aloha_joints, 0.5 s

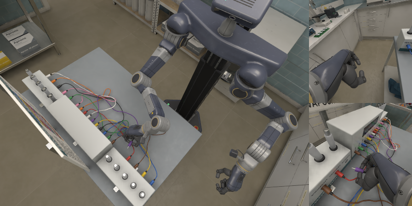R joints -6 60 -57 67 9 -108 134, 592 -12 77, 39 20 -90, 23 -97 -11, 2, tips 18 34 106, 19 58 108, 7 45 63, -10 43 56, -22 41 51. L joints 102 68 -83 113 61 -62 52, 441 404 130, 24 -35 -91, -82 -57 0, 10, tips 17 -29 106, 18 -65 108, 7 -44 74, -10 -41 66, -21 -39 60. Torso joints 577. Base. Camera 742 178 982, -40 -26 -88, -68 72 10
[1.775, 1.184, -1.453, 1.972, 1.069, -1.079, 0.914, 0.11, 0.017, -0.029, 0.106, 0.018, -0.065, 0.108, 0.007, -0.044, 0.074, -0.010, -0.041, 0.066, -0.021, -0.039, 0.060, -0.100, 1.045, -1.002, 1.175, 0.162, -1.891, 2.344, 0.03, 0.018, 0.034, 0.106, 0.019, 0.058, 0.108, 0.007, 0.045, 0.063, -0.010, 0.043, 0.056, -0.022, 0.041, 0.051, 0.577, 0.000, 0.000, 0.000]

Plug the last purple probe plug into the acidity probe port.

[1.774, 1.188, -1.449, 1.973, 1.074, -1.081, 0.915, 0.11, 0.017, -0.029, 0.107, 0.018, -0.065, 0.108, 0.007, -0.044, 0.074, -0.010, -0.041, 0.066, -0.021, -0.039, 0.060, -0.165, 1.063, -0.961, 0.980, 0.166, -1.873, 2.507, 0.00, 0.018, 0.038, 0.104, 0.019, 0.053, 0.105, 0.007, 0.045, 0.063, -0.010, 0.042, 0.056, -0.021, 0.041, 0.051, 0.576, 0.000, 0.000, 0.000]
